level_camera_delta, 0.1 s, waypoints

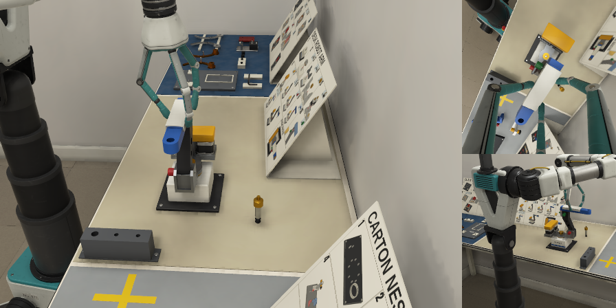R -115 423 802, 6 100 2, 100 -6 -7, 58, tips 0 -18 199, 34 27 200, -34 27 200. Base. Camera 686, -1 55 84, 100 1 0

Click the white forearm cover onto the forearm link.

R499511497500500500485t500511497i500493500m500493500 B501501500
